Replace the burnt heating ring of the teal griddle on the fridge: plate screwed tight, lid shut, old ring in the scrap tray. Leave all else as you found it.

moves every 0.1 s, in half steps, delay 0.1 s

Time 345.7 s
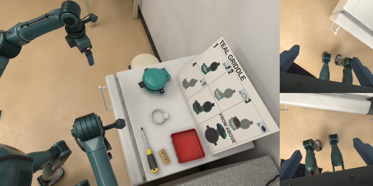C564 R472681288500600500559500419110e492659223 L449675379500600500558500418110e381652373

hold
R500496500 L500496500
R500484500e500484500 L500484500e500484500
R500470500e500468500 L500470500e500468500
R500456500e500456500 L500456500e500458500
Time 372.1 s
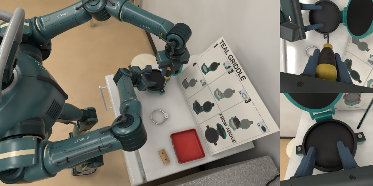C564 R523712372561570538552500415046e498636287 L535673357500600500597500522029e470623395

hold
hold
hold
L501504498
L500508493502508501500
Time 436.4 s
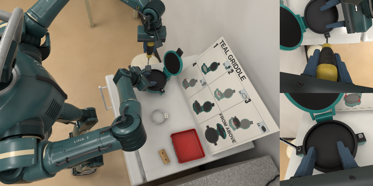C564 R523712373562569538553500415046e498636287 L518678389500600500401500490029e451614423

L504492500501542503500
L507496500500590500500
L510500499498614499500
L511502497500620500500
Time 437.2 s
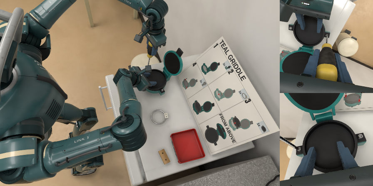C564 R523712373562569538553500415046e498636287 L520677387500600500472500596029e454620424

L503502492500620500500e504510500
L500502493500620500500e502512504
L497502493500622500500
L496502495500622500500
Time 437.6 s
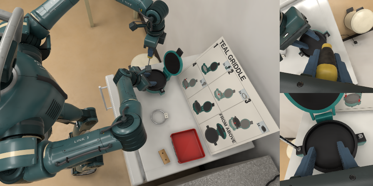C564 R523712373562569538553500415046e498636287 L520677385500600500555500583029e455623424

L496500495500620500500
L495502497500620500500
L494502499500620500500
L493502500500620500500e495508509
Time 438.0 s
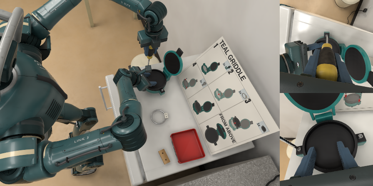C564 R523712373562569538553500415046e498636287 L518677385500600500599500511029e455626426

L493502503500620500500
L495500504500620500500
L496502507500620500500
L496502507500620500500
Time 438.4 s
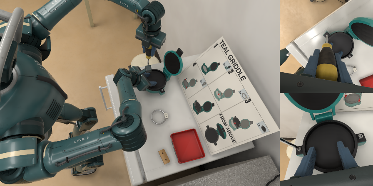C564 R523712373562569538553500415046e498636287 L517677385500600500573500432029e454629428

L497502508502620501500e497506505
L500502507500612500500
L501510506500572500500
L502516504500528500500
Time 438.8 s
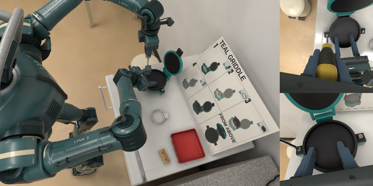C564 R523712373562569538553500415046e498636287 L516678386500600499509499400029e454631429

L502512501
hold
hold
L504510498499452502500
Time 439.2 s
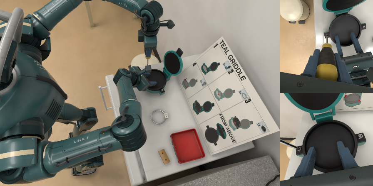C564 R523712373562569538553500415046e498636287 L516678387500600500506500400029e454631429

L506510494499404502500
L507510493499380502500
L509510494500378500500e503486492
L509510496500376500500e503484492
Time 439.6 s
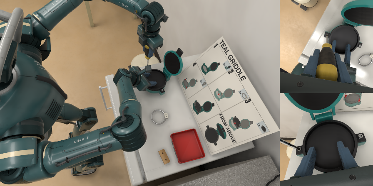C564 R523712373562569538553500415046e498636287 L516678385500600500573500431029e455629428

L511510497499376502500e503488492
L512510500499378502500e503490492
L512510500500378500500
L512510503502376501500
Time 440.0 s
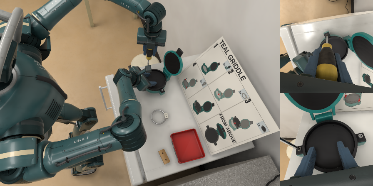C564 R523712373562569538553500415046e498636287 L518678384500600500598500522029e455626426

L513510506500376500500
L511510509500378500500
R498520499 L509510508500378500500e499486494
L508510510502376501500e496484495
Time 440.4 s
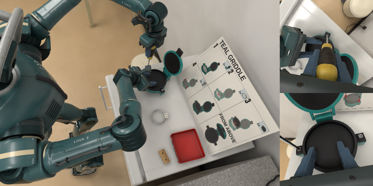C564 R523712373562569538553500415046e498636287 L520678385500600499556501583029e455624425

R498522499 L505510510502376501500e498486496
L504510512502378501500e494486499
L502510513499378502500e494486499
L500510512501376503500
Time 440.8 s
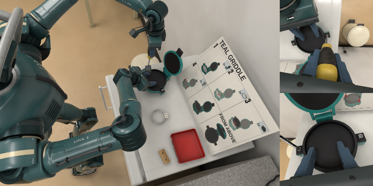C564 R523712373562569538553500415046e498636287 L520678387500600499473501596029e454621424

L498510511501376503500
L496510507501378503500
L494510506501378503500
L492510505501376503500e491478495
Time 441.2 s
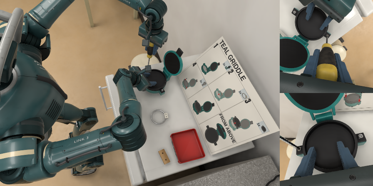C564 R523712373562569538553500415046e498636287 L519678389500600500405500531029e453618424

L493508503499384502500
L496502502501426503500
L502494501501478503500
L506492501500542500500
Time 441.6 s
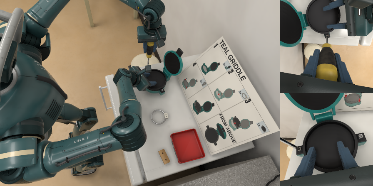C564 R523712373562569538553500415046e498636287 L518677389499600500400499493029e451615423

L507496500500590500500
R498520496 L510502499500614500500
L511502497500620500500
L509502496500620500500e509514501
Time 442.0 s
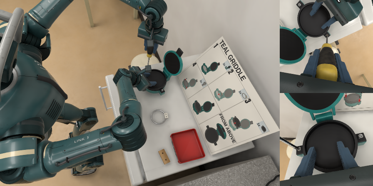C564 R523712373561569538553500415046e498636287 L519677388499600500420500559029e453619424

L506500494501620498500e507510500
L505500491501620498500e506514501
L504502493500620500500e506516501
L503502492500620500500e506514501
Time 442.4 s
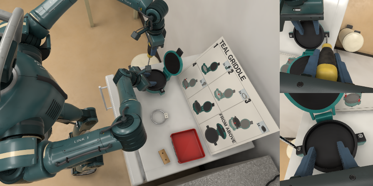C564 R523712373561569538553500415046e498636287 L520677387500600500493500600029e455621424

L501502491500620500500e503512502
L497502493500620500500
L496502495500620500500
L496502495500622500500
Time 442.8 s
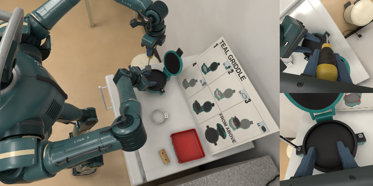C564 R523712373561569538553500415046e498636287 L519677385500600500572500570029e455624425

L495502497500622500500
L494500499500620500500
L493502500500620500500e499508506
L493502503500620500500
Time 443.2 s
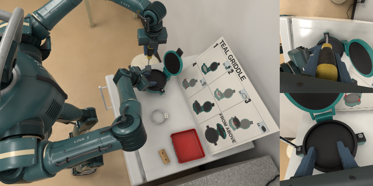C564 R523712373561569538553500415046e498636287 L518677385500600500599500490029e455627426

L495500504500620500500
R498522499 L494502506500620500500
L496502507502620501500
L497502508500620500500e496506507
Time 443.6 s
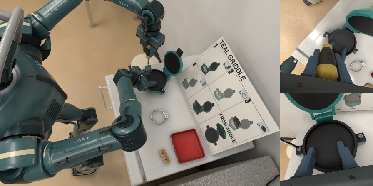C564 R523712373562569538553500415046e498636287 L516677386500600500557500418029e455630428

L499504509500612500500
L500510507500572500500
L502516504502530501500
L503512499
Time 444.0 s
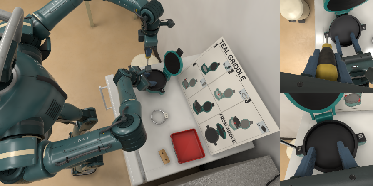C564 R523712373562569538553500415046e498636287 L516678387500600499506499400029e454631429

hold
R499520497
hold
R499522497 L503510502499490502500
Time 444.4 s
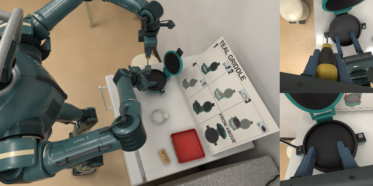C564 R523712373561569538553500415046e498636287 L516678386500600500505500400029e454631429

L503510499499450502500
L503510495500406500500
L507510493500384500500
L509510494499378502500e504486490
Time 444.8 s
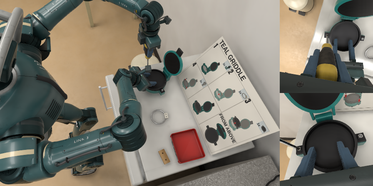C564 R523712373562569538553500415046e498636287 L516678385500600500556500417029e455631428

L512510496499378502500
L511510497500376500500
L512510500500376500500
L513510501500376500500
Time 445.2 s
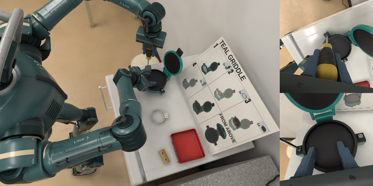C564 R523712373562569538553500415046e498636287 L518678384500600499600500501029e455628427

L512510503500378500500e503486492
L511510505500378500500
L512510507500378500500
L511510509502376501500
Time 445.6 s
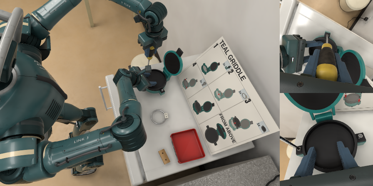C564 R523712373562569538553500415046e498636287 L519678385500600499572501569029e456625425

L508510510502376501500
L505510510502376501500e495484497
L504508512500378500500e495482497
L502508513502378501500e494484499
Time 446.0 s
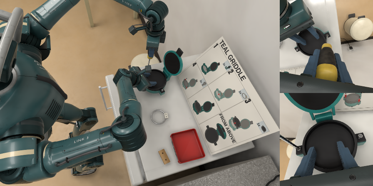C564 R523712373562569538553500415046e498636287 L520678386500600499494501600029e455622424

L500508512501376503500e494486499
L498508511501376503500e492484497
L496508510502378501500e492482497
L494508506502378501500e492482497
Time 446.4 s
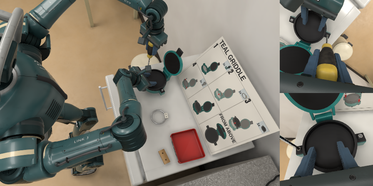C564 R523712373562569538553500415046e498636287 L519678388500600499420500560029e453619424

R498522499 L494508506501376503500e492482497
L495508504499384502500e493482496
L496500502501426503500
L500494500502478501500
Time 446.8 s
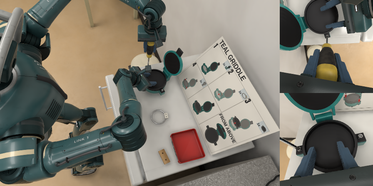C564 R523712373562569538553500415046e498636287 L518678389500600500400500490029e452615424

L506492501500540500500
L509496501500590500500
L510502499500614500500
L511502497500620500500
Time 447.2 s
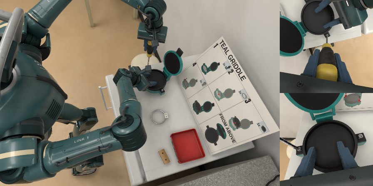C564 R523712373562569538553500415046e498636287 L519677388500600500408500540029e453618424

L509500496500620500500
L506502494501620498500
L507502493501622498500e506510499
L504502493500622500500e506508499
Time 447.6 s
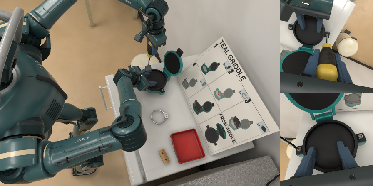C564 R523712373562569538553500415046e498636287 L520677387500600500483500598029e455621424

L503500492500620500500
L500502493500620500500
L498502492500620500500
L497502493500620500500
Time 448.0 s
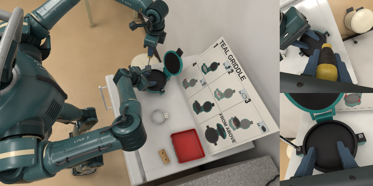C564 R523712373562569538553500415046e498636287 L520677385500600500555500583029e456624425

L495502497500620500500
L495502497500620500500e500508504
L494502499500620500500
L493502500500620500500
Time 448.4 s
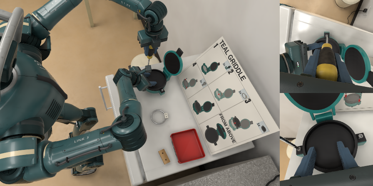C564 R523712373562569538553500415046e498636287 L518677385500600500599500512029e455627426

L493502503500622500500
L495502504500622500500
L496502507500620500500e496506507
L496500507500620500500
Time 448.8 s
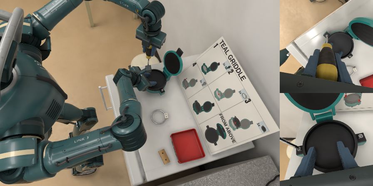C564 R523712373562569538553500415046e498636287 L516677385500600500565500424029e455629428

L497500508500620500500
L499502509500612500500
L500512507502572501500
L501516503500528500500
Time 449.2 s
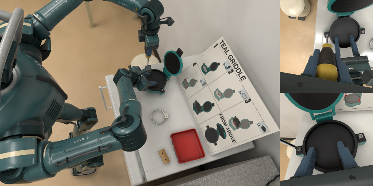C564 R523712373562569538553500415046e498636287 L516678387500600500507500400029e454632429

L503514499500506500500
hold
hold
R499520497
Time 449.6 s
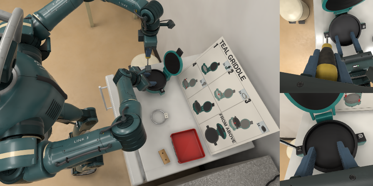C564 R523712373562569538553500415046e498636287 L516678386500600500505500400029e454632429

L503508502500490500500
L504510498500450500500
L505510496500406500500e503490495
L507510493501384503500e503486492
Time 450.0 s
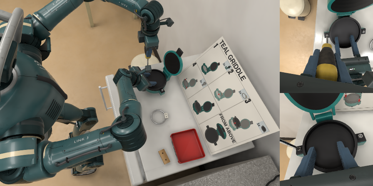C564 R523712373561569538553500415046e498636287 L516678386500600500538500407029e454631429

R498522499 L509510494499378502500
L509510496500378500500
L511510497500376500500
L512510500499376502500
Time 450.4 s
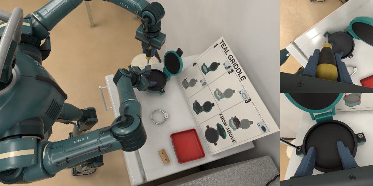C564 R523712373562569538553500415046e498636287 L517678384500600500598500479029e455629427

L513510501499378502500e504486490
L512510503500378500500
L511510505502376501500
L510510506502376501500
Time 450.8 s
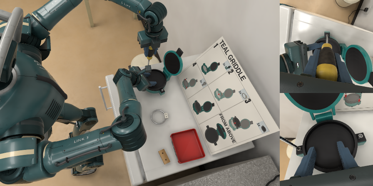C564 R523712373562569538553500415046e498636287 L519678385500600500585500552029e456626425

L510510511500378500500
L507508511500378500500
L507508511499376502500e496482495
L504508512501376503500e496482495
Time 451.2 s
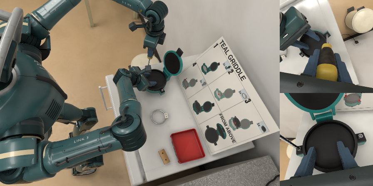C564 R523712373562569538553500415046e498636287 L520678387500600499504501600029e455624425

L503508511502378501500e495484497
L499508509502378501500
L498508511502378501500
L496508510501378503500
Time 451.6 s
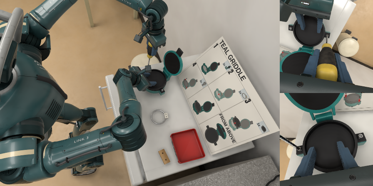C564 R523712373562569538553500415046e498636287 L519678388500600499427500568029e454621425

L496508507499376502500
L494508506501376503500e490478496
L493506503501384503500
L497500501502426501500
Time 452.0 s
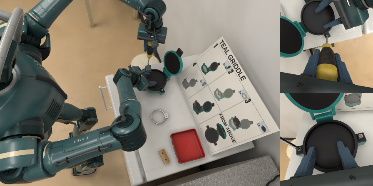C564 R523712373562569538553500415046e498636287 L518678389500600499400500493029e452617424

L502494501502478501500
L506492501500542500500
L509496501500590500500
L510500499500614500500
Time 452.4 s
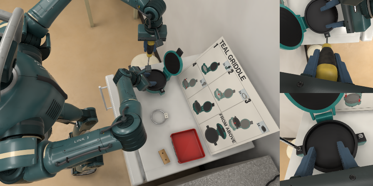C564 R523712373562569538553500415046e498636287 L518677389500600500402500520029e452618424

L511502497500620500500
L509502496500620500500
L506502494501620498500e506510499
L505502491501620498500e506508499
